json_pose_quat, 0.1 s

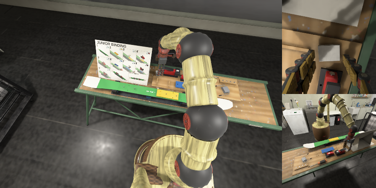R 705 137 54, 0 0 -100, 99 17 0, 60. Base. Camera 43 202 874, 45 6 -89, 14 -99 0
{"arm": {"position": [0.705, 0.137, 0.054], "rotation": [0.001, -0.646, -0.764, 0.002], "gripper": 0.060}, "base": [0.000, 0.000, 0.000]}

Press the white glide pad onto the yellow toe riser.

{"arm": {"position": [0.706, 0.137, 0.053], "rotation": [0.000, -0.646, -0.763, 0.000]}}
